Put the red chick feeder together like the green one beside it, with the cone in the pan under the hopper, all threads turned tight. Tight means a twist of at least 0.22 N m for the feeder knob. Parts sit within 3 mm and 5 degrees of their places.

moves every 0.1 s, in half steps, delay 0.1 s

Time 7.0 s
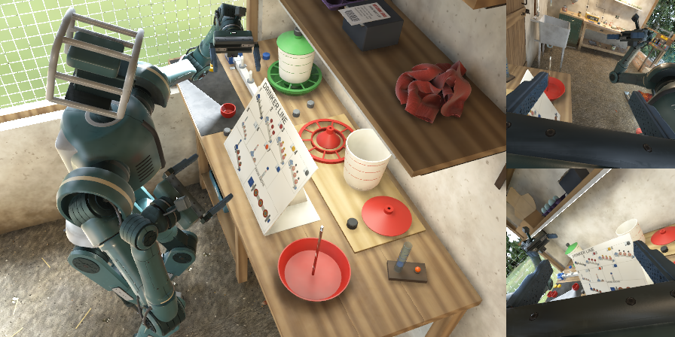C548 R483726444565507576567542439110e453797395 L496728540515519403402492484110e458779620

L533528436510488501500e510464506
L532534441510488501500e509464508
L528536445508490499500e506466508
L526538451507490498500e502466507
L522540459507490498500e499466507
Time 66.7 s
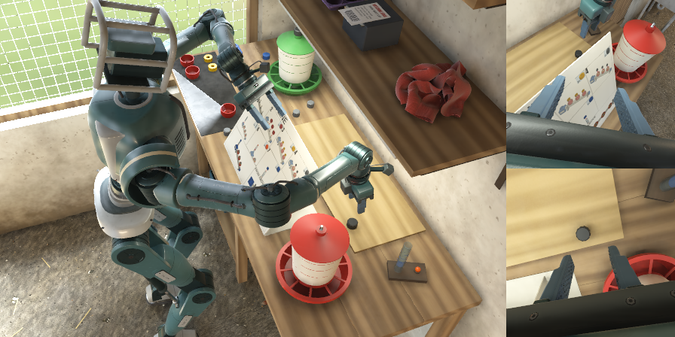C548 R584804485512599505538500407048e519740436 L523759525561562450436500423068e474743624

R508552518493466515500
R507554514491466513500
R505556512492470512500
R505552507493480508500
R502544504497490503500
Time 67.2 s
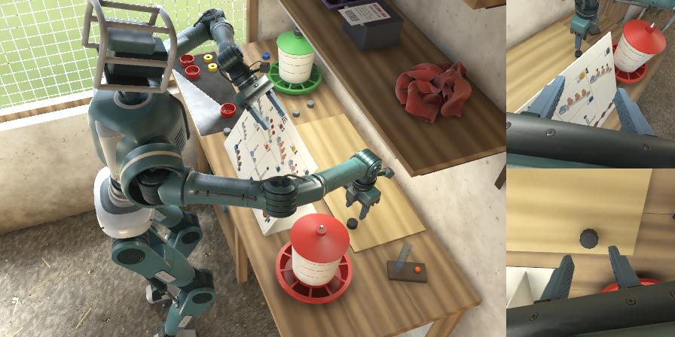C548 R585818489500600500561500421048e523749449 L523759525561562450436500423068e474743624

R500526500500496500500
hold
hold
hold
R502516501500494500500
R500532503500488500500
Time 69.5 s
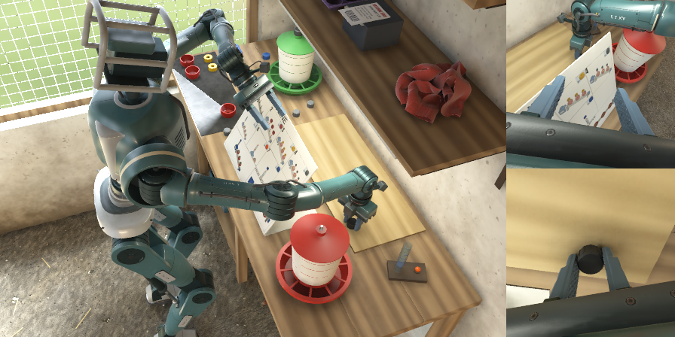C548 R585832489500600500567500426032e523757452 L523759525561562450436500423068e474743624

R490424481500488500500
R482412463500478500500e487442439
R471412448500470500500e479440424
R460420445502464501500e472450418
R448420453502462501500e466454420
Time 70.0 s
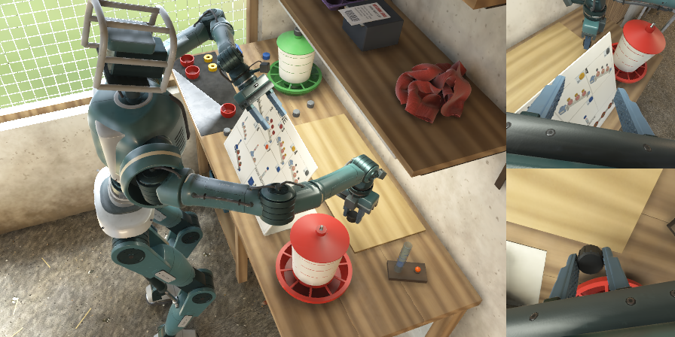C548 R579811480501600500581499442032e519744436 L523759525561562450436500423068e474743624

R439416469502462501500
R429414484499464502500
R426412494499464502500
R425412499500464503500
R427412496500466503500
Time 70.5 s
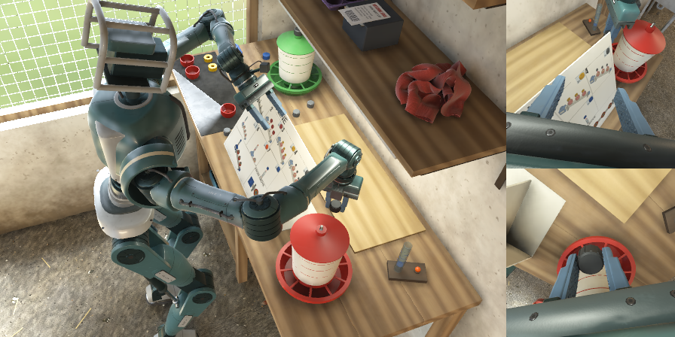C548 R561789475501600501596499472032e510734420 L523759525561562450436500423068e474743624

R433414480500466503500
R442420461499464502500
R461432429499462502500
R483450409499466502500
R503470395500470503500e458512454
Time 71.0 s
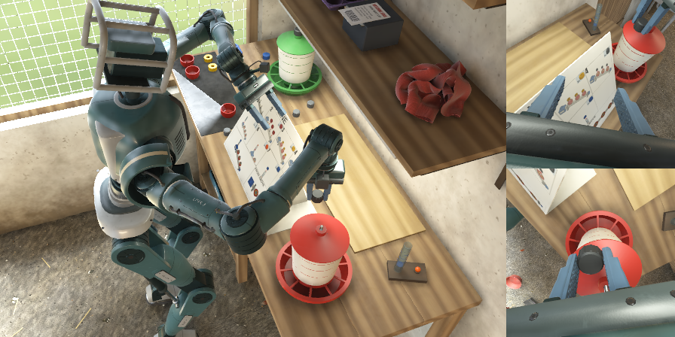C548 R549770461500600500600500504032e499732408 L523759525561562450436500423068e474743624

R516484398499476502500e466510466
R516494416497484500500
R513496442497490500500
R508498472
R503500490500498500500
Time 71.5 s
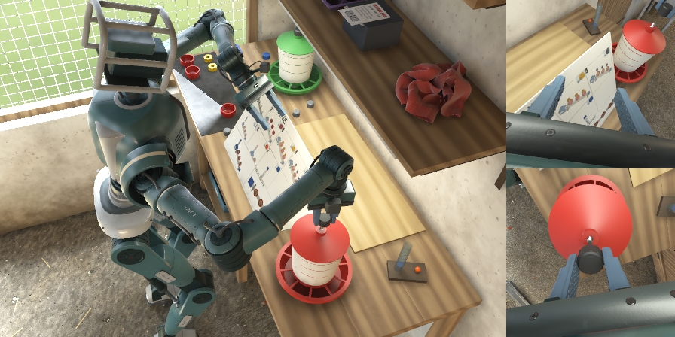C548 R552768443500600500599500517032e493734402 L523759525561562450436500423068e474743624

hold
hold
R498510511
R497522519501500498500
R497526519
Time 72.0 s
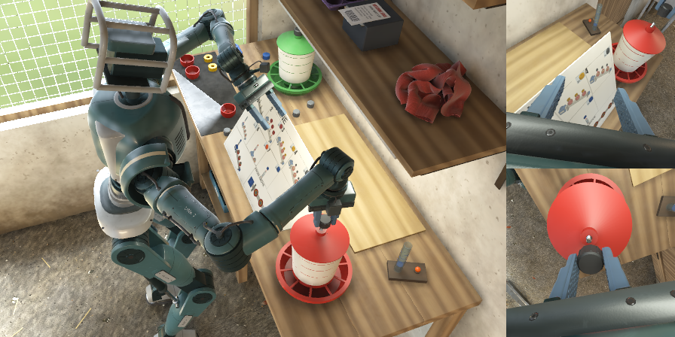C548 R552770445500600500598500518032e493735402 L523759525561562450436500423068e474743624

R498524511
R498524506
R499524502
R500522500
R500520500
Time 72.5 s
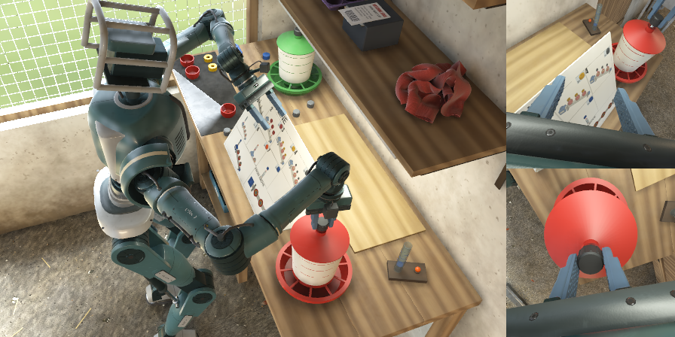C548 R551776446500600500598500517032e493737401 L523759525561562450436500423068e474743624

R500512500
hold
hold
R500508500502544501500
R500508500502588501500
R500508500502606501500e496492499
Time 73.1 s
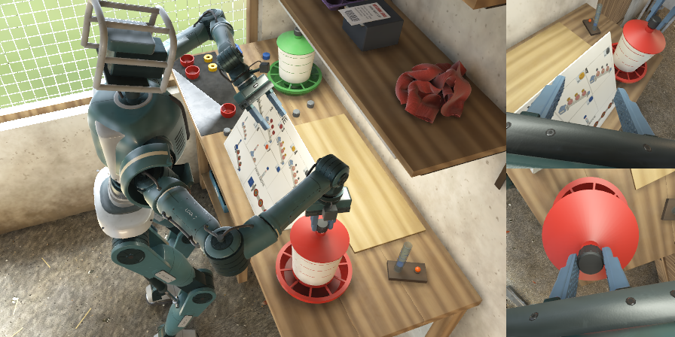C548 R551777446501600500600499498032e493738401 L522759525561562450436500423068e474743624

R500508500502610501500e494490498
R500508500500612500500e497498497
R500508500500610500500e497500497
R500508500502610501500
R500508500500610500500
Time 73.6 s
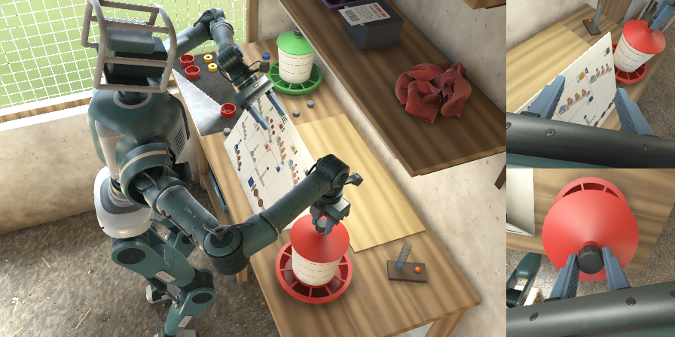C548 R551777446500600500555500416032e493736401 L522759525561562450436500423068e474743624

R501508498500612500500
R501508498500612500500
R501508498500612500500
R501508498500610500500e494494498
R501508498500610500500
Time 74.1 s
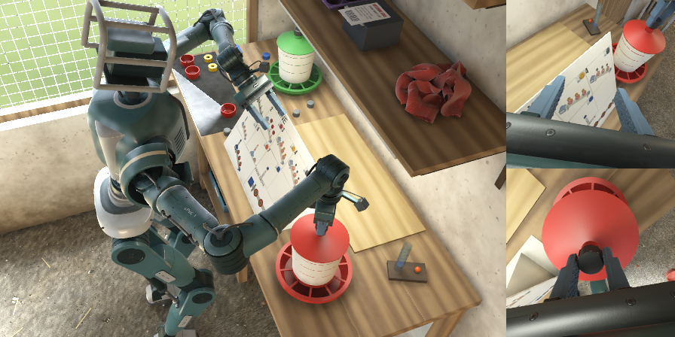C548 R551777446500600501461501408032e493736401 L522759525561562450436500423068e474743624

R501506498500612500500
R501506498500612500500
R501504498500612500500
R500504497500612500500
R500502497500612500500e497492500
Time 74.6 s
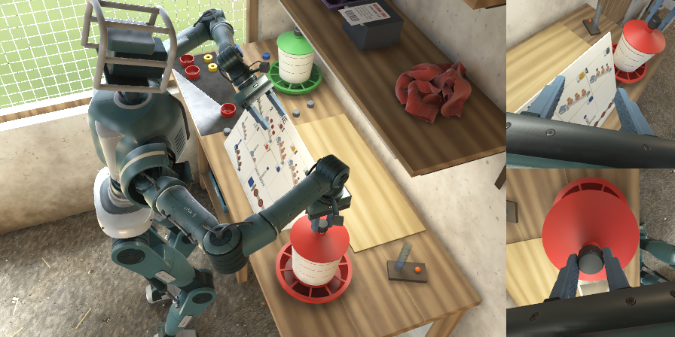C548 R551777446501600501402501482032e492735401 L522759525561562450436500423068e474743624

R500502497500610500500
R500500497500604500500
R498500499500568500500
R500500500500526500500
hold
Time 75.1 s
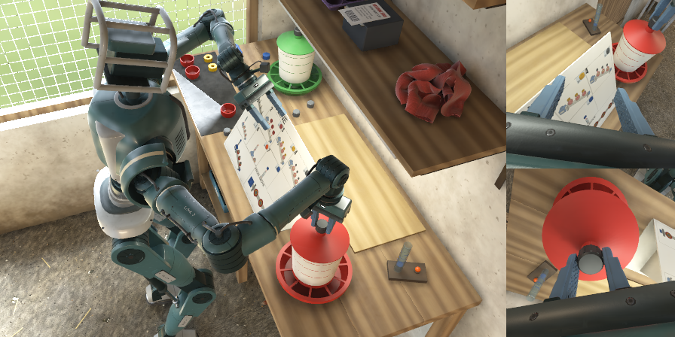C548 R551777446501600501418500557032e492734401 L523759525561562450436500423068e474743624

hold
R500500500500500500510
hold
hold
hold
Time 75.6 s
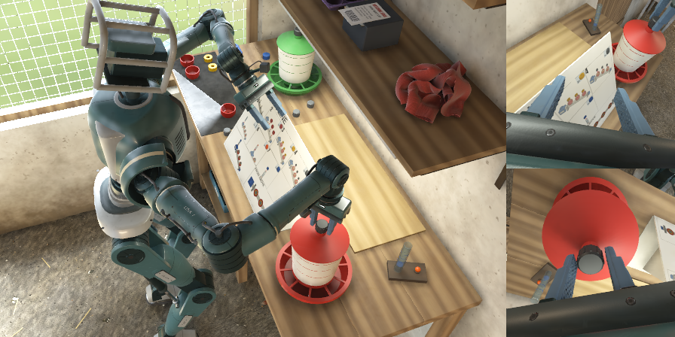C548 R551777446501600501418500557042e492734401 L523759525561562450436500423068e474743624

R500500500500492500500
R500500500500454500500
R500500500500414500500
R500500500500390500500e500500500
R500500500500384500500
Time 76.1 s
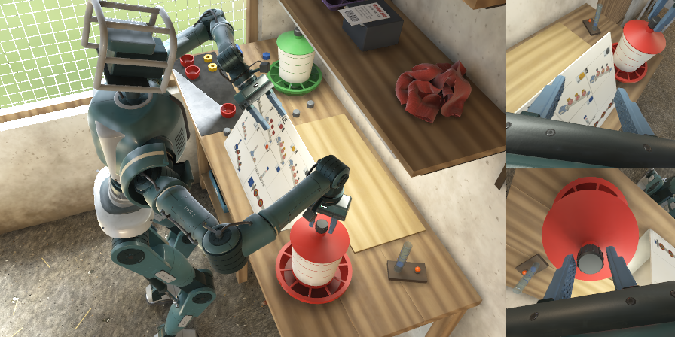C548 R551777446501600501402500520042e492735401 L523759525561562450436500423068e474743624

R500500500500386500500
R500500500500386500500
R500500500500386500500e500500500
R500500500500384500500
R500500500501384498500
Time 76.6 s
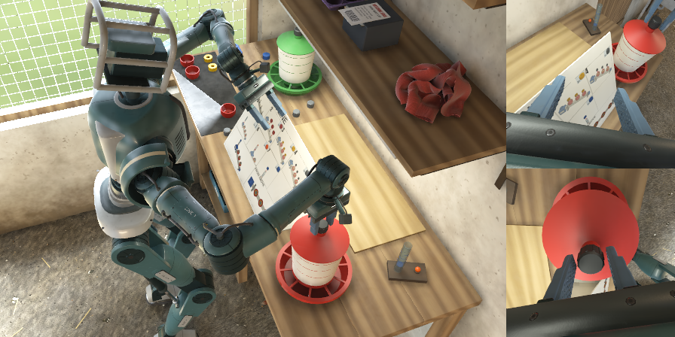C548 R551777446500600501432501426042e492735401 L523759525561562450436500423068e474743624

R500500500501386498500
R500500500500386500500e500500500
R500500500498386499500
R502500501501384498500
R500502500500386500500
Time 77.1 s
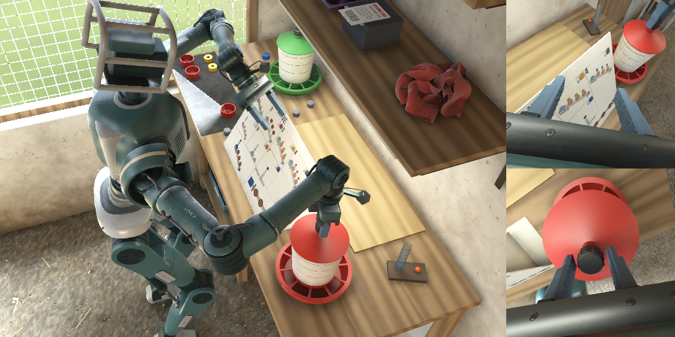C548 R551777446501600501528500404042e493737401 L523759525561562450436500423068e474743624

R500500500500384500500e500500500
R500500500500386500500
R500498500500384500500
R500500500500384500500
R500500500500384500500e500500500
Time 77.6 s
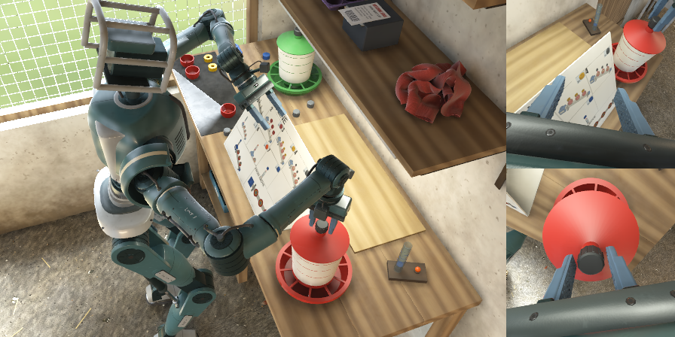C548 R551777446500600501597500474042e493738401 L523759525561562450436500423068e474743624

R500500500500384500500
R500500500500386500500
R500502500500386500500
R500500500500386500500e498500499
R500500500500386500500
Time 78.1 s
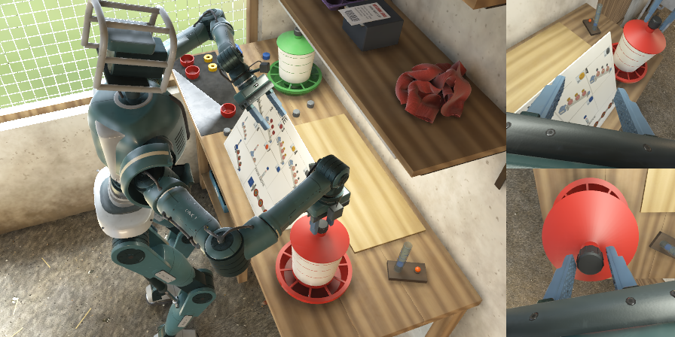C548 R551777446501600501571499570042e493738401 L523759525561562450436500423068e474743624

R500500500500386500500
R500500500500384500500
R500500500500384500500
R500500500500394500500e500500500
R500500500500432500500
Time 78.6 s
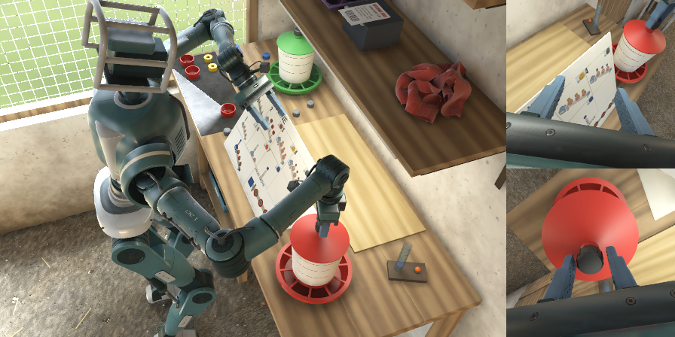C548 R551777446501600501477499597042e493739401 L523759525561562450436500423068e474743624

R500500500500472500500
hold
R500500500500500500460
R500500500500500500460
R500500500500500500463
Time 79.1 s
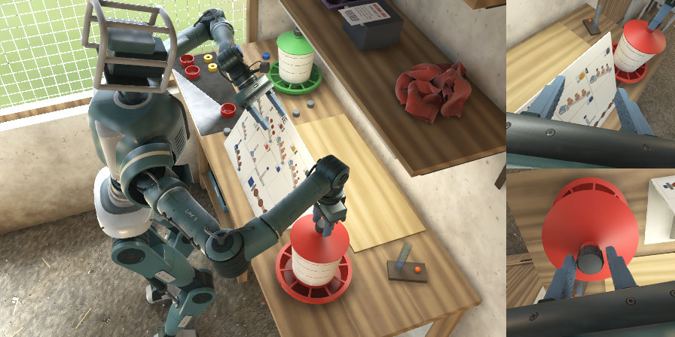C548 R551777446501600501457500590033e493739401 L523759525561562450436500423068e474743624

hold
R500500500500508500500
R500502500500546500500
R500502500500588500500
R500504500500610500500e496492499
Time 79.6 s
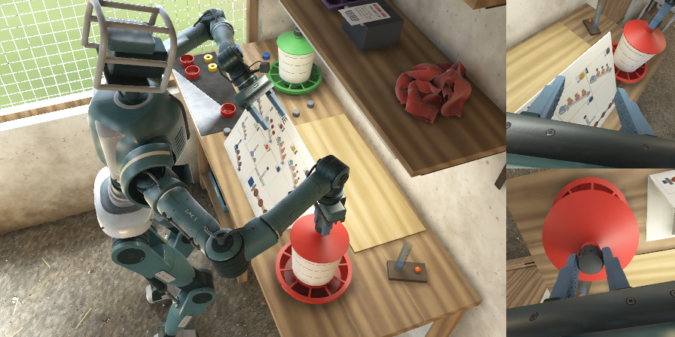C548 R551777446501600501478500598032e493739401 L523759525561562450436500423068e474743624

R500504500500614500500
R500506500500614500500
R500508500500614500500
R500508500500614500500
R500508500500616500500
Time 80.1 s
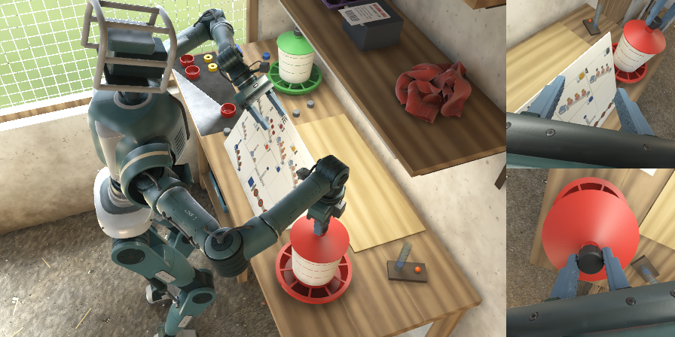C548 R551777446501600501572499570032e493738401 L522759525561562450436500423068e474743624

R500508500500614500500e500498500
R502508501500614500500e496492499
R502508501500614500500
R502508501500616500500
R502508501500614500500
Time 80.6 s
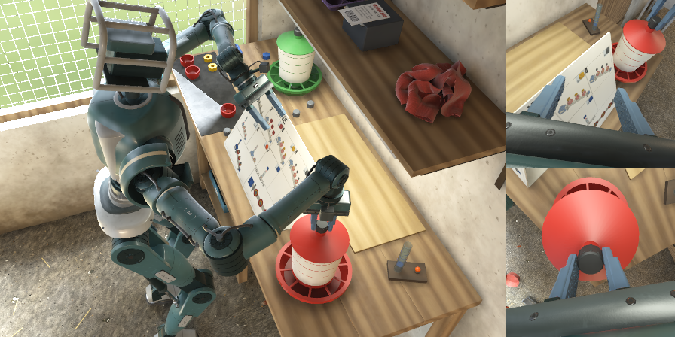C548 R551777446501600501597499475032e493737401 L522759525561562450436500423068e474743624

R502508501500614500500
R502508501500614500500e500498500
R502508501500614500500e496492499
R502508501500614500500
R502508501500614500500
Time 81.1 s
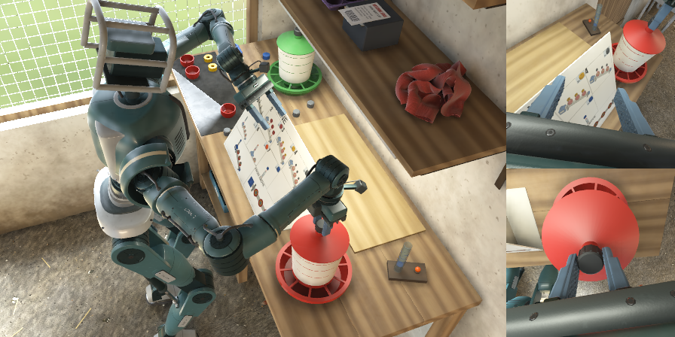C548 R551778446501600501528500404032e492736401 L522759525561562450436500423068e474743624

R502508501500614500500
R502508501500614500500
R502508501500612500500e498498499
R502508501500614500500e496492499
R502506501500614500500
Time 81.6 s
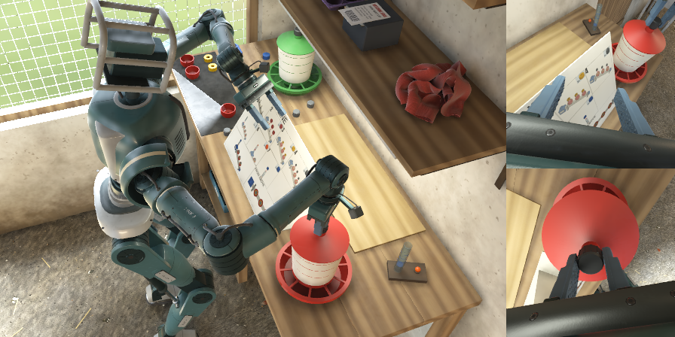C548 R551778446501600501432501426032e492735401 L522759525561562450436500423068e474743624

R500506500500614500500
R500504500500614500500
R500502500500614500500
R500502500500616500500e496492499
R500500500500608500500
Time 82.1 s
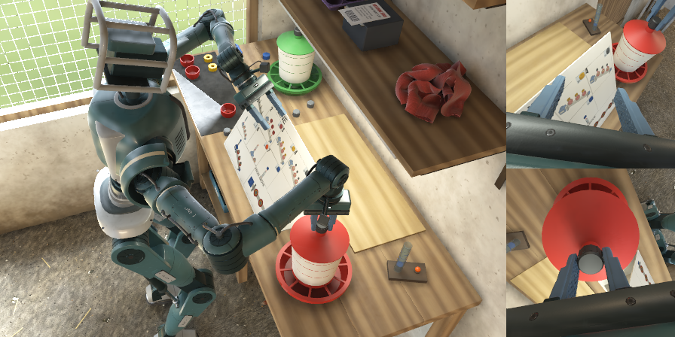C548 R551778446501600501402501519032e492735401 L523759525561562450436500423068e474743624

R500500500500570500500
hold
R500500500500504500500
hold
R500500500500500500510
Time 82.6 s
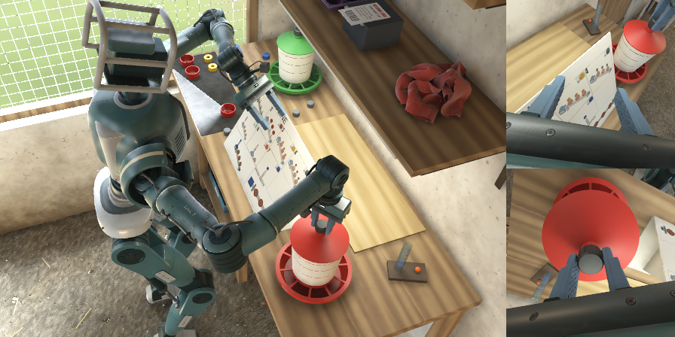C548 R551778446501600501418500557032e492734401 L523759525561562450436500423068e474743624

hold
hold
hold
R500500500500492500500
R500500500500454500500
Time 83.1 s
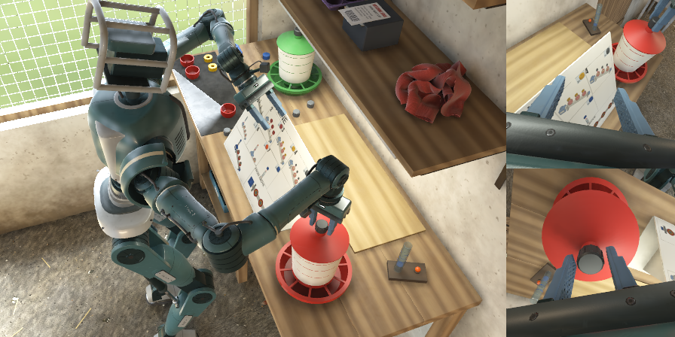C548 R551778446501600501417500555042e492734401 L523759525561562450436500423068e474743624

R500500500500414500500
R500500500500390500500
R500500500500386500500e500500500
R500500500500386500500
R500500500500384500500
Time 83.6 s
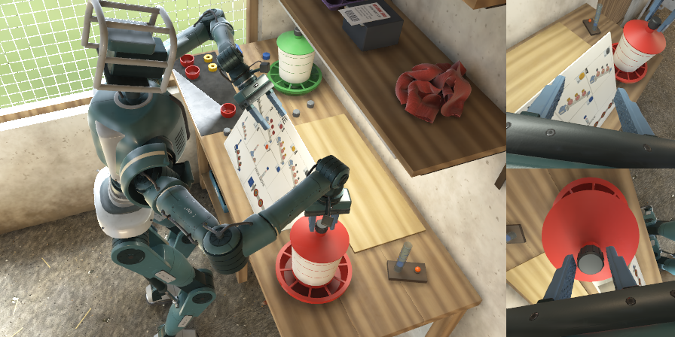C548 R551778446500600501405501469042e492735401 L523759525561562450436500423068e474743624

R500502500500386500500
R501500498500386500500
R500500500500386500500e498500499
R500500500500384500500
R500500503501384498500
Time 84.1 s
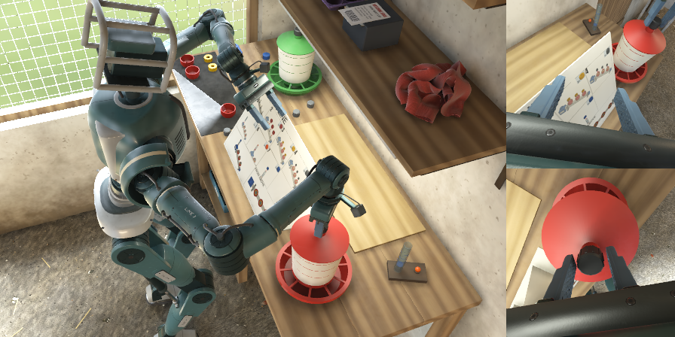C548 R551778446501600501478501402042e493736401 L523759525561562450436500423068e474743624

R500500500500386500500
R500500500500386500500e500500500
R500500500500386500500
R500500500500386500500
R500500500500386500500
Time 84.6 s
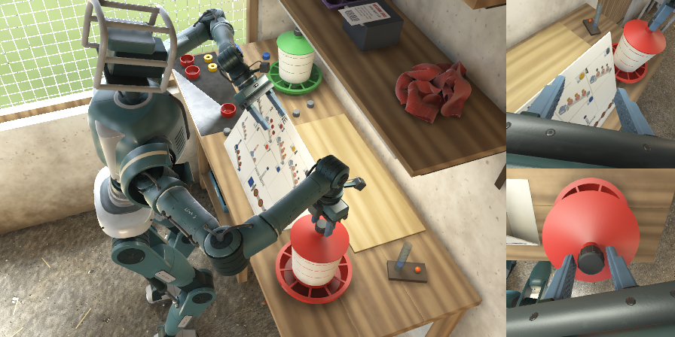C548 R551778446500600501572500430042e493737401 L523759525561562450436500423068e474743624

R500500500500386500500e500500500
R500500500500386500500
R500500500500384500500
R500500500500384500500
R500500500500386500500e500500500
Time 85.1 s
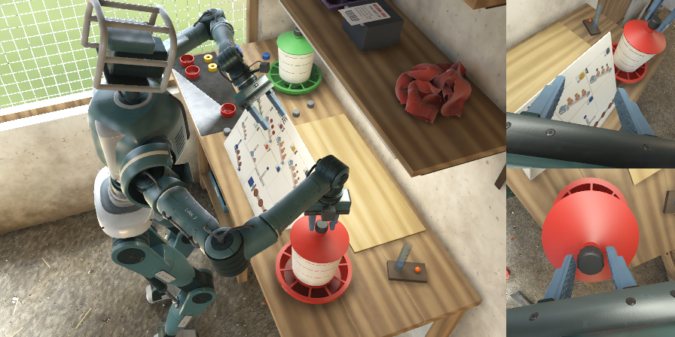C548 R551778446501600501597499526042e493738401 L523759525561562450436500423068e474743624

R500500500500386500500
R500500500500386500500
R500500500500386500500
R500500500500386500500e500500500
R500500500500386500500
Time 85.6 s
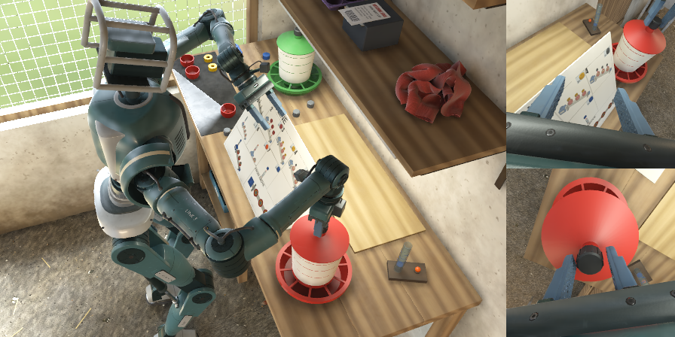C548 R551778446501600501528499596042e493739401 L523759525561562450436500423068e474743624

R500500500500384500500
R500502500500392500500
R500500500500432500500
R500500500500474500500
hold
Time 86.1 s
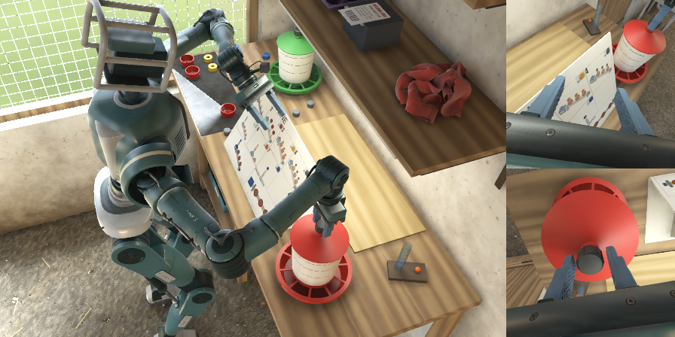C548 R551778446501600501458499591042e493740401 L523759525561562450436500423068e474743624

R500500500500500500460
R500500500500500500460
R500500500500500500461
hold
R500500500500508500500
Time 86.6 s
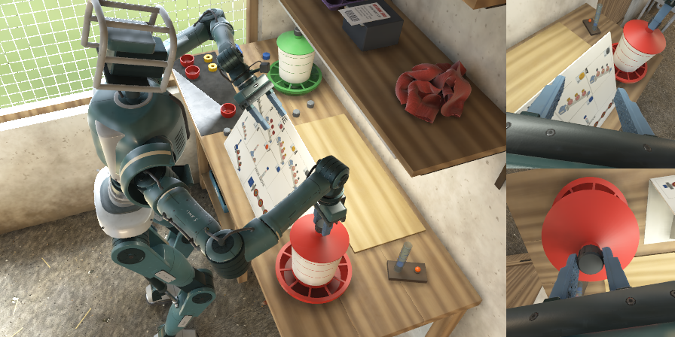C548 R551778446501600501457499591032e493740401 L523759525561562450436500423068e474743624

R500500500500546500500e497492500
R500502500500588500500
R500504500500610500500
R500504500500614500500
R500506500500614500500
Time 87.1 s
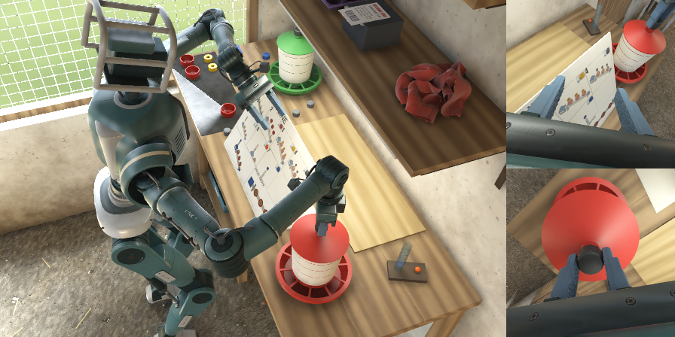C548 R551778446501600501528499596032e493739401 L522759525561562450436500423068e474743624

R500506500500614500500e500498500
R500508500502614501500
R500508500502614501500
R500508500502614501500e496494499
R502508501502616501500
